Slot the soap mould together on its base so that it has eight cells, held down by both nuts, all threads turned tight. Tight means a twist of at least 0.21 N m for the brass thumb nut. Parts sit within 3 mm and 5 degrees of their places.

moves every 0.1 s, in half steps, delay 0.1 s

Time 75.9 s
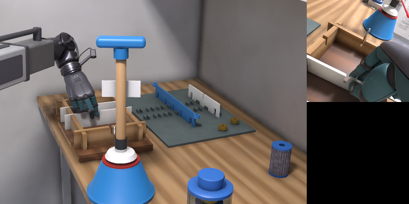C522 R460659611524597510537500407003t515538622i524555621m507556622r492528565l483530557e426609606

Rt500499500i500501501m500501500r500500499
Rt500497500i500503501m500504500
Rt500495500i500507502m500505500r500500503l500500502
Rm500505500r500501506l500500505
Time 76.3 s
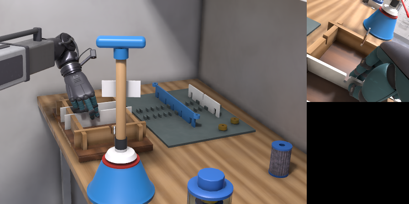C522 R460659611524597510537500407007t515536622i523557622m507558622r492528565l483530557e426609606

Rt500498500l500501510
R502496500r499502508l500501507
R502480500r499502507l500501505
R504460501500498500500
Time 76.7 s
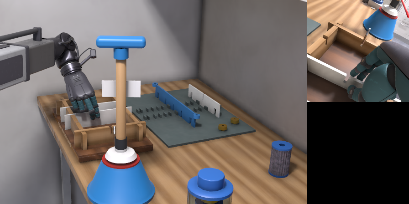C522 R460659611524597510537500407015t515533622i523563623m507562622r492530574l482531565e426609607

R523444511500486500500r500501503l500501502
R545442524500474500500l500501504
R564458535500464500500
R571476540500462500500t500498500i500501500m499502500
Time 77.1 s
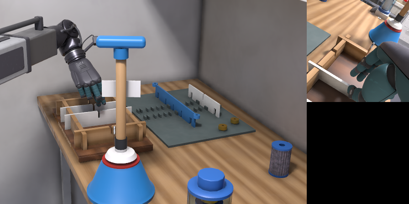C522 R466648614522597512548500412015t515533622i523563623m507562622r491531578l482532569e428600607

R571490540500460500500
R570496538502458498500i500501500
R566500535502458498500
R562500535500460498500
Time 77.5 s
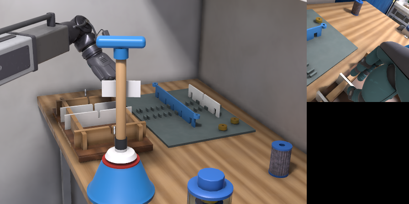C522 R480646623518597518571500430018t515531622i523563623m506564622r492531578l482532570e437598608

R560500534500460498500
R560500532502458500500
R560502532502458500500
R558500532500460500500
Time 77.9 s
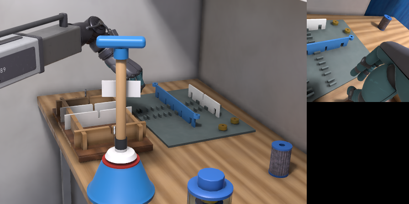C522 R493646631511597523590501457018t515531622i523564623m506564622r492531578l482532570e449598606

R558500534500460498500
R558500532502458498500
R558502532502458500500
R560502532502460500500
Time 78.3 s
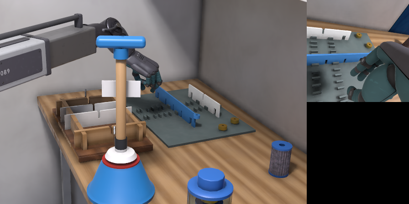C522 R505646638504597525599500485018t515531622i523564623m506564622r492531578l482532570e460598605

R562500535502460500500
R564500537500460500500
R567500539500458500500
R569502542502458500500
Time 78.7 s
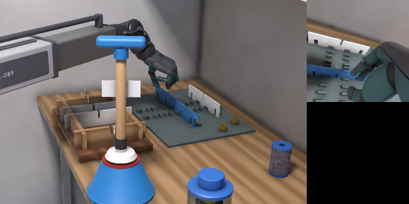C522 R516646645497597525600500510018t515531622i523564623m506564622r492531578l482532570e472597606

R573500542502460500500
R575500542502464500500
R564500537502470500500
R551502529502478500500
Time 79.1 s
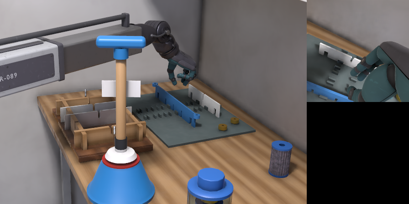C522 R530646654490597523593501536018t515531622i523564623m506564622r492531578l482532570e490597609

R528500514
R512500504
hold
hold
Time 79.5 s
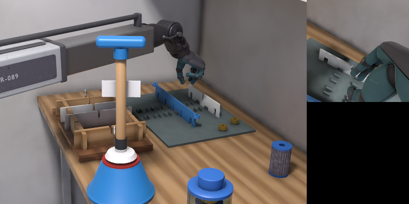C522 R535646656489597523590500543018t515531622i523564623m506564622r492531578l482532570e499597612

hold
hold
R500500500
hold
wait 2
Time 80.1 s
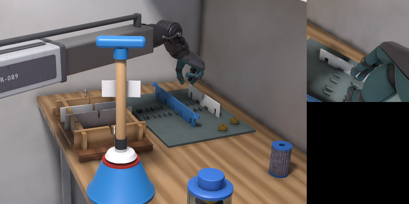C522 R535646657489597523591500542018t515531622i523564623m506564622r492531578l482532570e499598612

B504500500
R500498498 B516500500
B530500500
B539500500
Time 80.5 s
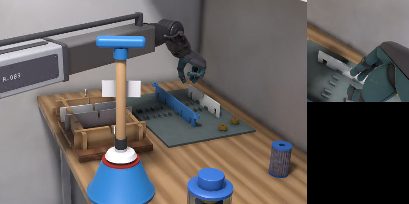C522 R537645658489597523591500542018t515531622i523564623m506564622r492531578l482532570e501598613

B540500500
B531500500
B516500500
hold
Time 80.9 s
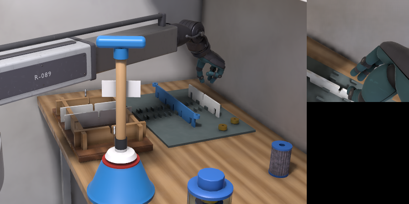C522 R553647663488597523591501542018t515531622i523564623m506564622r492531578l482532570e515598618

hold
hold
hold
hold
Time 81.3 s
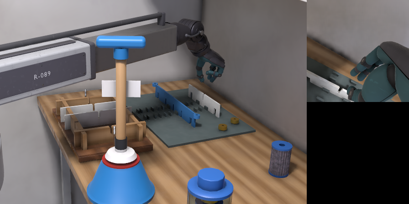C522 R552646663489597523591500542018t515531622i523564623m506564622r492531578l482532570e516598618

hold
hold
R502510498
R502522498
R503538496
